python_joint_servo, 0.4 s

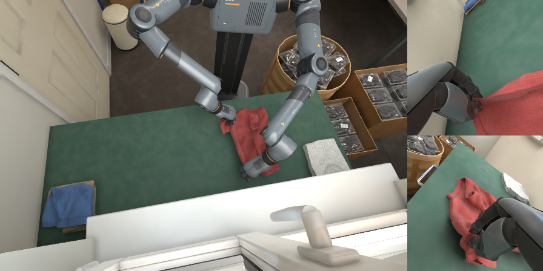R joints 86 56 -103 111 112 -28 -38, 482 -30 60, -1 -1 -100, -2 100 -1, 0, tips 17 44 121, 24 56 124, 6 55 123, -13 51 121. L joints 60 28 -54 55 77 -49 -28, 736 80 59, 7 2 -100, -57 82 -2, 0, tips 18 -44 121, 25 -58 124, 6 -56 124, -13 -52 121. Torso joints 645. Base. Camera 952 -111 974, -38 -2 -93, -8 100 1
right.servo_j([1.495, 0.972, -1.796, 1.939, 1.951, -0.482, -0.660])
right.gripper.move(0.000)
right.move_thumb(0.017, 0.044, 0.121)
right.move_index(0.024, 0.056, 0.124)
right.move_middle(0.006, 0.055, 0.123)
right.move_ring(-0.013, 0.051, 0.121)
left.servo_j([1.056, 0.483, -0.936, 0.968, 1.343, -0.862, -0.492])
left.gripper.move(0.000)
left.move_thumb(0.018, -0.044, 0.121)
left.move_index(0.025, -0.058, 0.124)
left.move_middle(0.006, -0.056, 0.124)
left.move_ring(-0.013, -0.052, 0.121)
torso.move(0.645)
base.move(0.000, 0.000, 0.000)

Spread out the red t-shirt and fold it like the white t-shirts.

right.servo_j([1.563, 0.985, -1.805, 1.998, 1.917, -0.473, -0.545])
right.move_thumb(0.022, 0.071, 0.106)
right.move_index(0.022, 0.037, 0.116)
right.move_middle(0.006, 0.046, 0.119)
left.servo_j([1.033, 0.567, -0.927, 1.113, 1.291, -0.879, -0.395])
left.move_thumb(0.022, -0.071, 0.106)
left.move_index(0.023, -0.038, 0.115)
left.move_middle(0.006, -0.047, 0.119)
